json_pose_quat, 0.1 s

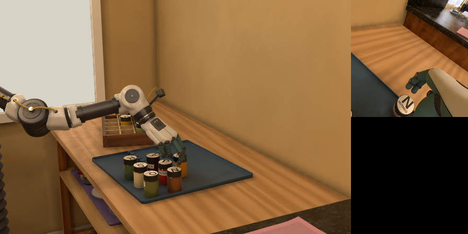R 458 -777 116, 26 3 -96, 10 -100 0, 58, tips 15 10 124, 24 83 126, 7 83 126, -10 40 66, -22 39 59. Base. Camera -465 -1883 637, 62 74 -26, 76 -65 -1
{"arm": {"position": [0.458, -0.777, 0.116], "rotation": [0.009, -0.990, -0.048, -0.134], "gripper": 0.058, "thumb": [0.015, 0.010, 0.124], "index": [0.024, 0.083, 0.126], "middle": [0.007, 0.083, 0.126], "ring": [-0.010, 0.040, 0.066], "little": [-0.022, 0.039, 0.059]}, "base": [0.000, 0.000, 0.000]}

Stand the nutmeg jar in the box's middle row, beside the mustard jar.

{"arm": {"position": [0.454, -0.790, 0.106], "rotation": [0.006, -0.991, -0.044, -0.129], "index": [0.024, 0.084, 0.126], "middle": [0.007, 0.083, 0.125]}}
